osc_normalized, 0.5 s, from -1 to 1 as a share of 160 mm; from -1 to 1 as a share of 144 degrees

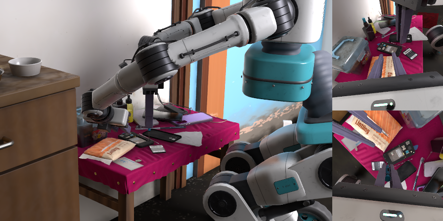R 445 -5 78, 0 0 -100, 36 -93 0, 13. L 509 77 80, -1 -82 -57, -100 1 0, 30. Base. Camera -95 1618 706, 27 -91 -32, -96 -29 2

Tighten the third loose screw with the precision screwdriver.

[0.002, -0.002, -0.051, -0.001, 0.000, -0.172, 1.00, 0.000, 0.000, 0.000, 0.000, 0.000, 0.000, 0.53, 0.000, 0.000, 0.000]
